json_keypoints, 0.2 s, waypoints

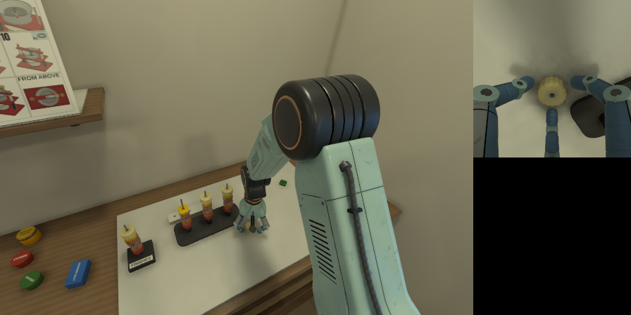R 417 -67 38, 0 0 -100, 86 50 0, 55, tips 0 -35 147, 31 18 147, -31 18 147. Base. Camera 48 172 695, 71 -35 -61, -44 -90 0
{"arm": {"points": [417.0, -67.3, 157.7, 384.6, -85.6, 37.6, 449.7, -47.8, 37.9], "thumb": [0.0, -35.2, 146.6], "index": [31.3, 18.1, 146.5], "middle": [-30.9, 17.7, 146.8]}, "base": [0.0, 0.0, 0.000]}

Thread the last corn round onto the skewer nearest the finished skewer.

{"arm": {"points": [417.2, -67.3, 155.2, 389.0, -83.4, 35.0, 446.4, -50.0, 35.4], "thumb": [0.0, -30.2, 146.6], "index": [27.3, 15.6, 146.5], "middle": [-25.9, 14.7, 146.8]}, "base": [-0.5, -0.1, 0.000]}
